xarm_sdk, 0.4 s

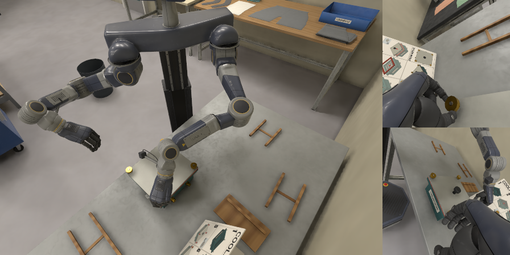R 267 -434 242, 0 -1 -100, 26 97 -1, 40, tips 15 19 124, 21 74 126, 4 74 125, -13 75 122, -28 76 109. L 534 -180 124, 0 1 -100, -85 53 0, 8, tips 17 -31 124, 15 -65 125, 6 -44 63, -10 -41 57, -22 -42 52. Base. Camera 857 -86 916, -64 10 -76, 22 97 -5
right.set_servo_cartesian([266.8, -434.5, 242.0, -179.6, 0.0, 164.8])
right.set_gripper_position(352)
right.move_thumb(15.0, 19.2, 124.4)
right.move_index(21.3, 74.2, 125.6)
right.move_middle(4.3, 73.6, 125.4)
right.move_ring(-13.0, 74.7, 122.0)
right.move_little(-27.6, 76.1, 109.3)
left.set_servo_cartesian([534.5, -180.1, 124.1, 179.8, 0.4, -121.8])
left.set_gripper_position(74)
left.move_thumb(17.3, -31.4, 123.8)
left.move_index(15.0, -64.9, 124.8)
left.move_middle(6.1, -44.4, 62.5)
left.move_ring(-9.6, -41.0, 57.0)
left.move_little(-21.6, -41.8, 51.5)
base.move(0.0, 0.0, 0.0)

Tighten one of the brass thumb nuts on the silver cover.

right.set_servo_cartesian([266.6, -434.9, 241.9, -179.7, 0.0, 164.8])
right.move_thumb(15.2, 19.0, 124.4)
right.move_index(21.3, 73.7, 125.6)
right.move_middle(4.3, 73.5, 125.3)
right.move_little(-28.0, 76.6, 109.3)
left.set_servo_cartesian([530.8, -185.8, 124.8, 179.9, -0.1, -124.8])
left.set_gripper_position(0)
left.move_thumb(16.9, -61.4, 110.8)
left.move_index(21.0, -34.3, 111.1)
left.move_middle(6.0, -44.5, 62.4)
left.move_ring(-9.8, -43.5, 55.5)
left.move_little(-21.3, -41.7, 51.6)
